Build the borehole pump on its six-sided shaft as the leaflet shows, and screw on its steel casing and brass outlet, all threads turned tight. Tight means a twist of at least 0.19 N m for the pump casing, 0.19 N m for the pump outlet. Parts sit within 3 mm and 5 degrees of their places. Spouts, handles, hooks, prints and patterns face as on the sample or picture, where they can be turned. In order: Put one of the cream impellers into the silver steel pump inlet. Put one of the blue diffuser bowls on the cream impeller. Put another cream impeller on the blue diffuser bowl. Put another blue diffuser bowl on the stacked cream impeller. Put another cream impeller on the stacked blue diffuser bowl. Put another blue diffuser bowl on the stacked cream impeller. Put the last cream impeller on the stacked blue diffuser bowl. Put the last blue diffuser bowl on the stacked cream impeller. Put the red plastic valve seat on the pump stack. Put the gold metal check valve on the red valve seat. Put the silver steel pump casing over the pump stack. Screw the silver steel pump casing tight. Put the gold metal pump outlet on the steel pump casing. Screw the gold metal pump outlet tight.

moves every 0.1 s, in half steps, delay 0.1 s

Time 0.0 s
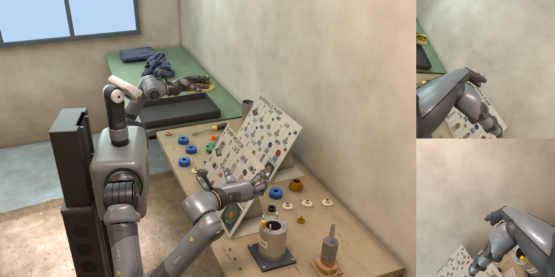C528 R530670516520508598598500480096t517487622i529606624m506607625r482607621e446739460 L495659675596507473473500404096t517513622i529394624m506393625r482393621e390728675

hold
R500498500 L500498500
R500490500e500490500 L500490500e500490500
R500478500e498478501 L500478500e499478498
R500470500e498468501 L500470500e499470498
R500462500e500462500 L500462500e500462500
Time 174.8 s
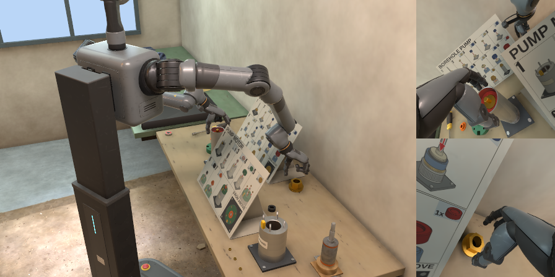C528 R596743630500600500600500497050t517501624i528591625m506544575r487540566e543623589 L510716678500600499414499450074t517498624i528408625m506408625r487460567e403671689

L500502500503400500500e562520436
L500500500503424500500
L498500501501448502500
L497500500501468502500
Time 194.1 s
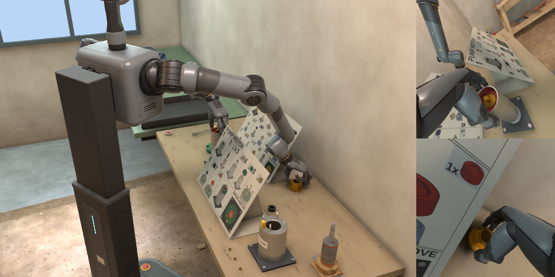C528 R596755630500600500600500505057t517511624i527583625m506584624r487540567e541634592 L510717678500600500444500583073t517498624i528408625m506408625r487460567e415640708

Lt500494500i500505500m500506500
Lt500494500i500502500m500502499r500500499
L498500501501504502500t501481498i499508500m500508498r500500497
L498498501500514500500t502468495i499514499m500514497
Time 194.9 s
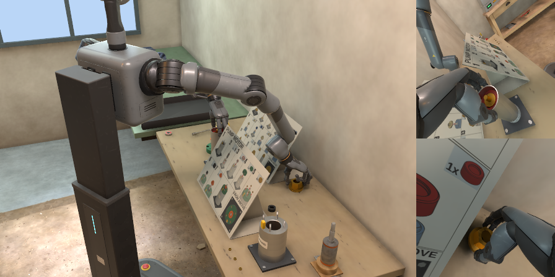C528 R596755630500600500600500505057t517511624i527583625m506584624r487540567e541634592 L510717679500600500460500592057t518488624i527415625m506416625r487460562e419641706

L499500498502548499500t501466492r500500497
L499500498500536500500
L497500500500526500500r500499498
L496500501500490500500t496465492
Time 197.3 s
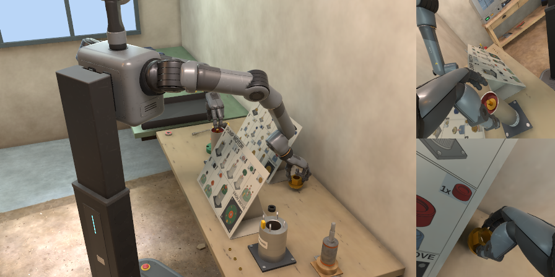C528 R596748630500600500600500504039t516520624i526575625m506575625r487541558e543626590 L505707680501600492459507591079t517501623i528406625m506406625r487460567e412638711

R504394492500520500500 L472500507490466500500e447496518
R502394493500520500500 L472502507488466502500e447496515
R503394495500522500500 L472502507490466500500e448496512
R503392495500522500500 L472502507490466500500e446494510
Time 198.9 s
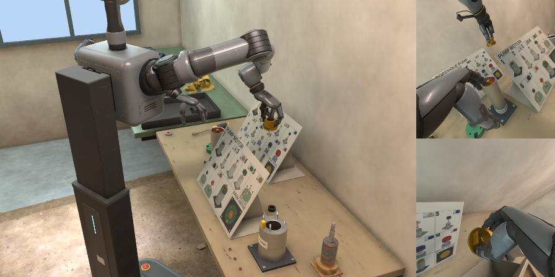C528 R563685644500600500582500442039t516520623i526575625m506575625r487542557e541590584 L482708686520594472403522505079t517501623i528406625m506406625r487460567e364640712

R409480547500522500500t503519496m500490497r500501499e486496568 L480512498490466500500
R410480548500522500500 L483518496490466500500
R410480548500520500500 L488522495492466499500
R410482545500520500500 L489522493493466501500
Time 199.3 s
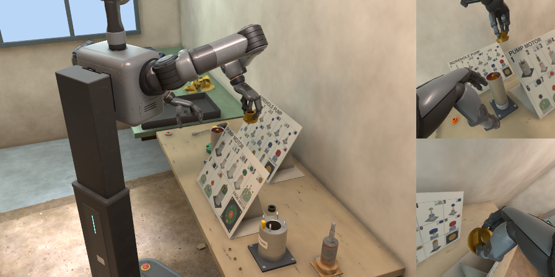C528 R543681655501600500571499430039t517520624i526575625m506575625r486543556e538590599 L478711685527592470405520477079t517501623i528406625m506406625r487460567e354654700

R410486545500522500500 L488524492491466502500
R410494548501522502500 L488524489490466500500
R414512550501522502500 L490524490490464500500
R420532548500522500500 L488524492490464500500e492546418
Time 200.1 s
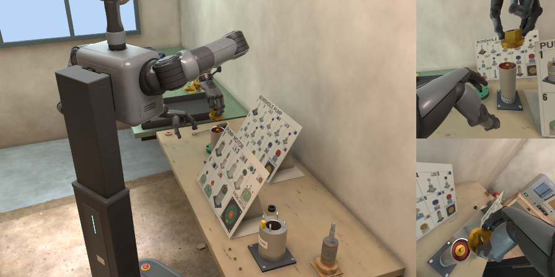C528 R507690676500600499544499410039t517520624i526575625m506575625r486543556e525604629 L474721682541588475430512429079t517501623i528406625m506406625r487460567e348678664

R462554529502516499500 L488522489491466502500
R474536519502510499500 L488522489491466502500
R485518510503504500500 L490522490490468500500
R495506504501502502500 L490522490490470500500
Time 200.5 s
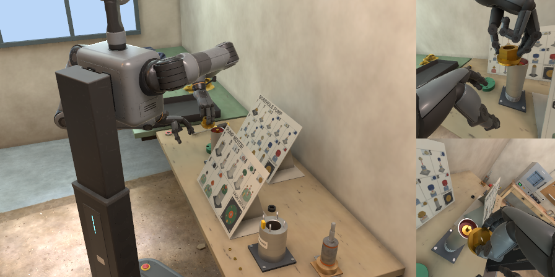C528 R498703683500600499533499405039t517520624i526575625m506575625r486543556e516616637 L471727680546586480454505411079t517501623i528406625m506406625r487460567e351683641

L492516491493474501500
R499498498 L495512494496482501500e514502463
R500498500502500499500e497492503 L497508497498490501500e509500482
L499504498500496500500e504500492
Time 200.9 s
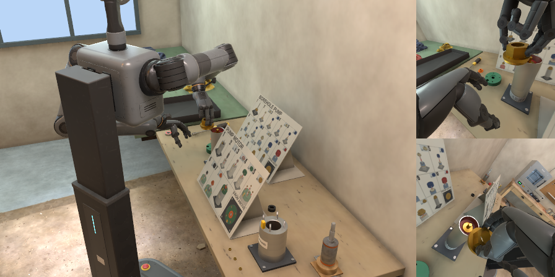C528 R498704683500600499532500405039t517520624i526575625m506575625r486543556e516617637 L470730679549586484469500405079t517501623i528406625m506406625r487460567e354683632

Rt501519496 Le500500497
R499496498
hold
hold
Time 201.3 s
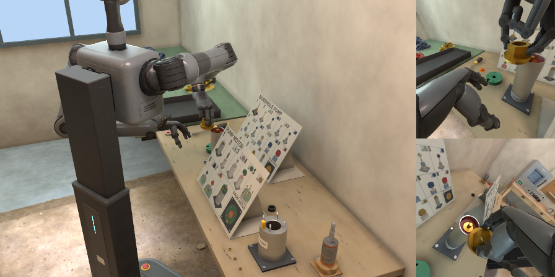C528 R498704683500600500532500405039t517520624i526575625m506575625r486543556e516616637 L470731679549586485470500404079t517501623i528406625m506406625r487460567e355683631

hold
R499496498
hold
hold
R511494494
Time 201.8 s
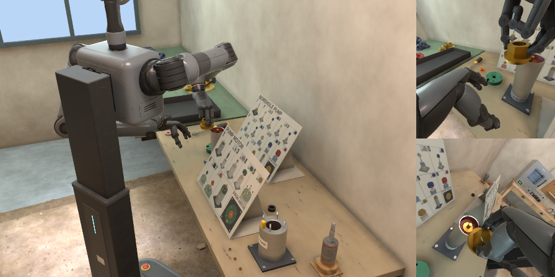C528 R498704683500600500532500405039t517520624i526575625m506575625r486543556e516616637 L470731679549586485470500405079t517501623i528406625m506406625r487460567e355683631

R525492490
R541492484500500503500
R552492481
R546496483
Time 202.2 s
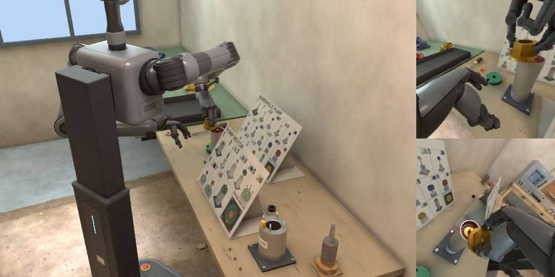C528 R504703680499600500532500405039t517520624i526575625m506575625r486543556e521614633 L470731679549586485470500405079t517501623i528406625m506406625r487460567e354683631

R530502489501500502500
R513508494
R503510497
R497510500
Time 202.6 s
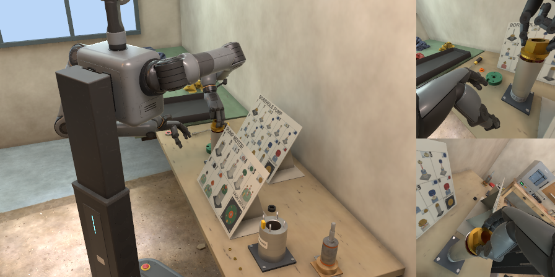C528 R510704678498600501532501405039t517520624i526575625m506575625r486543556e523614631 L470731679549586485470500405079t517501623i528406625m506406625r487460567e354683631

R497510500
hold
hold
hold
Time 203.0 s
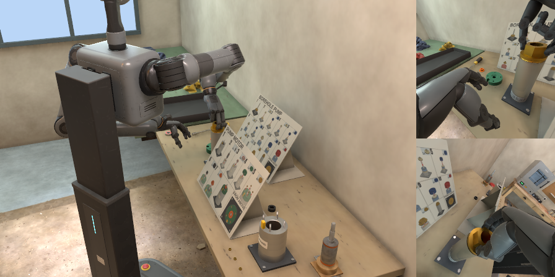C528 R510707679498600500532501405039t517519624i526574625m506575624r486543556e523616632 L470731679549586485470500405079t517501623i528406625m506406625r487460567e354683631

R499498498500516500500
R497498497500538500500
R497498497500568500500
R497500497500594500500
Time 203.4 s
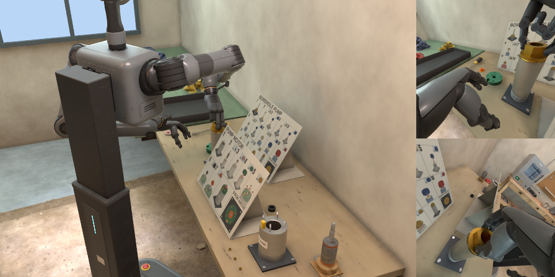C528 R510707679498600501519501402039t517519624i526574625m506574624r486543556e523617631 L470731679549586485470500405079t517501623i528406625m506406625r487460567e354683631

R496500495500606500500
R496500495500608500500
R495500497500608500500
R495500497500608500500e543510436
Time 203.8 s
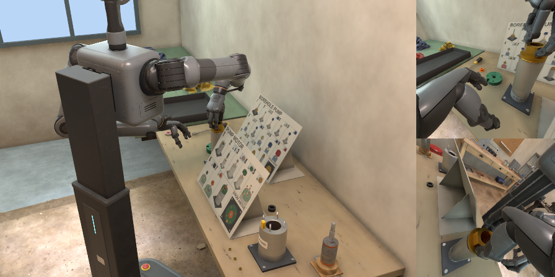C528 R510707679500600502446501416039t517519624i526574625m506574624r486543556e529624624 L470731679549586485470500405079t517501623i528406625m506406625r487460567e354683631

R495500497500608500500
R495500497500608500500i500492498m500492498
R495500497501608502500
R496500498501608502500
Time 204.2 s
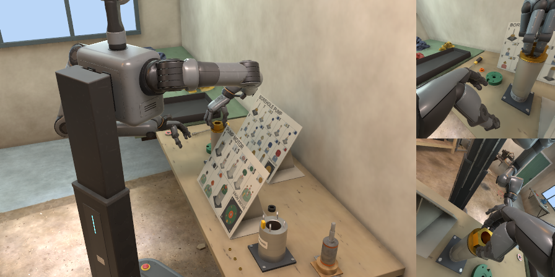C528 R510707679502600501402502481039t516518624i526573625m506574624r486543556e538625608 L470731679549586485470500405079t517501623i528406625m506406625r487460567e354683631

R494500499500608500500
R494500499500600500500t504522496e517468439
R495498497501562502500
R495498497501522502500
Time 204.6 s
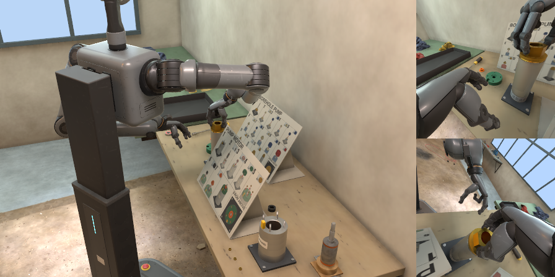C528 R510707679502600500418502557039t515518624i526573624m506574624r486543556e543620591 L470731678549586485470500405079t517501623i528406625m506406625r487460567e354684631

hold
hold
R497500497t503516497i500493499m500493498
R502500496500498503500t501505500i500498500m500498500
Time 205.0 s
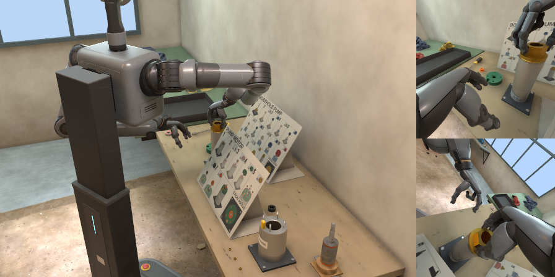C528 R510707679501600500424501565039t515519624i526574624m506574624r486543556e544619589 L470731679549586485470500405079t517501623i528406625m506406625r487460567e354684631

R502500496500494503500t500499500i500501500m500501500
R500500497500488503500t500498500
R500502497500472500500t500498500i500501500m500501500
R500502497500452500500t500498500i500502500m500502500
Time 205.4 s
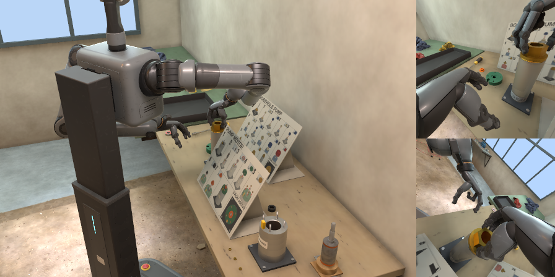C528 R510707679500600500421500561042t515517624i526576625m506576625r486543556e544620590 L470730679549586485470500405079t517501623i528406625m506406625r487460567e354684631

R500502500500428500500t500494500i500504500m500506500r500499502
R498500501500410500500t501493500i501508500m500507500r500499505
R498498504500400500500i500505500m500505500r500499505
R498498501500398500500m500502500r500499505
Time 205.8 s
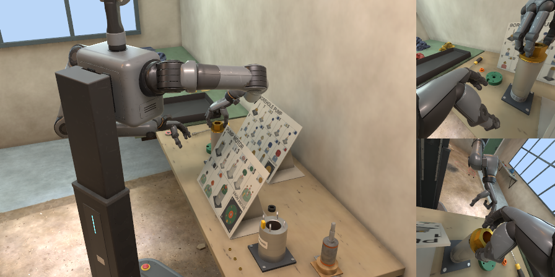C528 R510707678500600500401500514053t515512624i527581625m506582625r487542558e541625600 L470730678549586485470500405079t517501623i528406625m506406625r487460567e354684631

R498498501499398498500t501499500r500499505
R498498501499400498500r500499504
R498500501499400498500r500499503e453486575
R500500500499398498500
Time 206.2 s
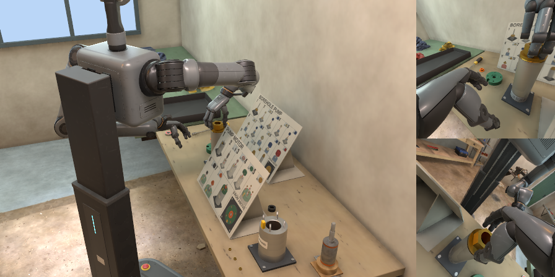C528 R510707678499600500425500434058t516510624i527584625m506584625r487541565e530625621 L470731679549586485470500405079t517501623i528406625m506406625r487460567e354684631

R500498500500398500500
R498498501500398500500
R501498502500398497500
R501500502502398499500
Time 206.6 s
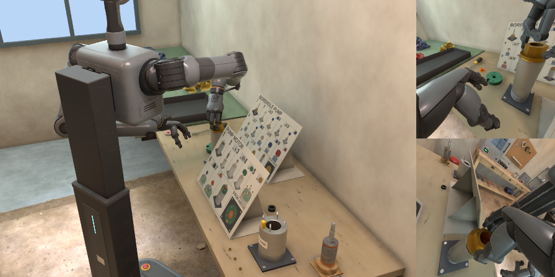C528 R510707678499600500492500400058t517510624i527584625m506584625r487540566e523619630 L470731679549586485470500405079t517501623i528406625m506406625r487460567e355683631

R500500500500398500500
R500498500500402500500
R501498502500422500500
R500498500500444500500
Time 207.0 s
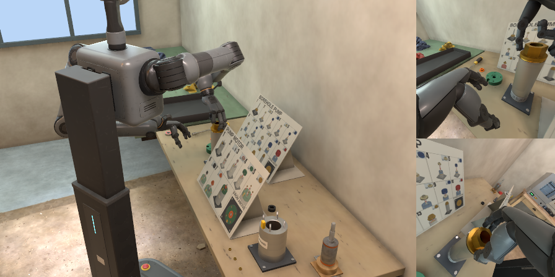C528 R510707678500600500556500417058t517510624i527584625m506584625r487540566e522613632 L470730679549586485470500405079t517501623i528406625m506406625r487460567e355683631

R500500500500466500500
R500500500500484500500
R500500500500494500500
hold
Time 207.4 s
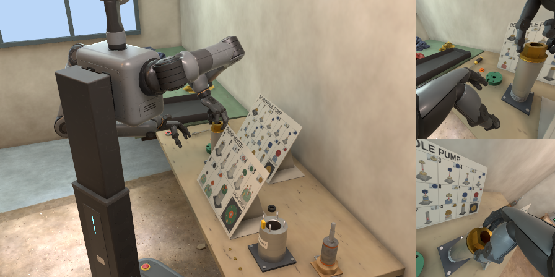C528 R510707678500600500578500438058t517510624i527584625m506584625r487540566e522609632 L470730679549586485470500405079t517501623i528406625m506406625r487460567e354683631

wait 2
R498500501t500502500i500497500m500497500
R497502503t500508500i499492500m500491500
R498502501500502500500t500511500i499488500m500488500
R498500501500504500500t500510500i500495500m500495500
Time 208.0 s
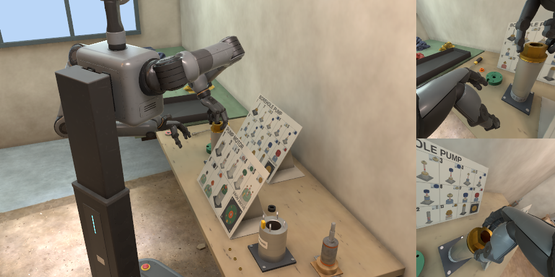C528 R510707679500600500578500438047t517514624i526578625m506578625r487540566e522609632 L470730679549586485470500405079t517501623i528406625m506406625r487460567e354683631

R498500501500514500500t500503500i500501500m500501500
R498500501500528500500t501502499i500497499m500497499
R500500500500558500500t501509498i499492499m500491498r500500498
R500500500502586499500t502516496i499489498m500487496r500500497
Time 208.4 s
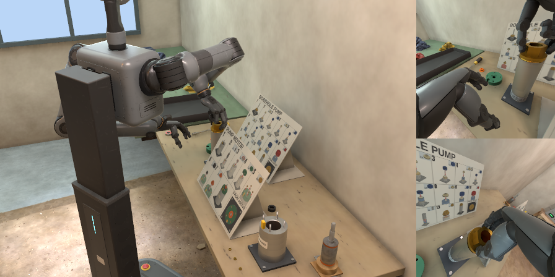C528 R510707679500600500567500425041t516519624i526576625m506577625r487540566e522613632 L470730678549586485470500405079t517501623i528406625m506406625r487460567e355683631

R500500500502598499500t502518496i499489498m500489497r500500497
R502502499500600500500t503519496i499488498m500489497r500500497e508534488
R502500499500600500500r500500497
R500500497500600500500i499489498r500500497
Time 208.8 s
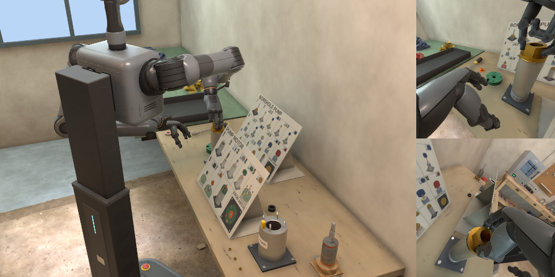C528 R510707679500600500508500400037t516520623i526574624m506573624r487540563e523619631 L470730679549586485470500405079t517501623i528406625m506406625r487460567e355683631

R500502497500600500500m500491498r500500497
R500502497500600500500
R500502497500600500500i499490498r500501498
R501502494500598500500
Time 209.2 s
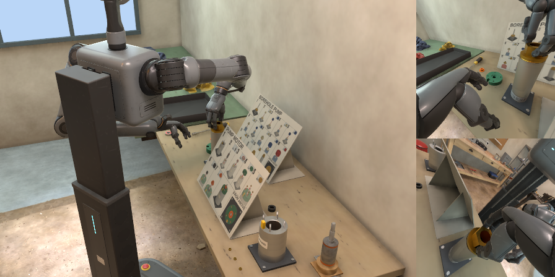C528 R510707679500600500437500423037t516519623i526573625m506572624r487540559e529625623 L470731679549586485470500405079t517501623i528406625m506406625r487460567e354683631

R501502494502600499500
R499502496502600499500t504520496r500501499
R499502496500600500500e537488415
R501502494500600500500
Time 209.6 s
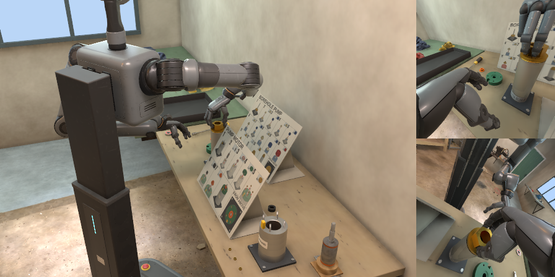C528 R510707679501600500401501488037t515519623i526573624m506572624r487541558e538626607 L470731679549586485470500405079t517501623i528406625m506406625r487460567e354683631

R499502493502600499500r500501499
R498502494502592499500
R498502494503556500500
hold
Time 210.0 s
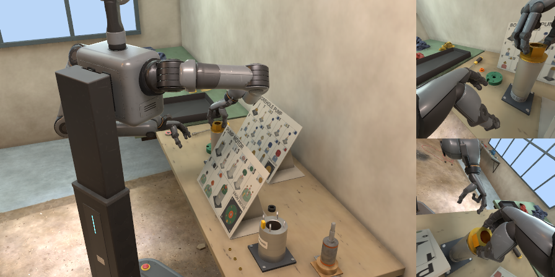C528 R511707679500600499419501558037t515519623i526573624m506572624r486543557e543621591 L470731679549586485470500405079t517501623i528406625m506406625r487460567e354683631

R496502495500502500500
hold
Rt505520496
Rt504515497i499493499m500493498
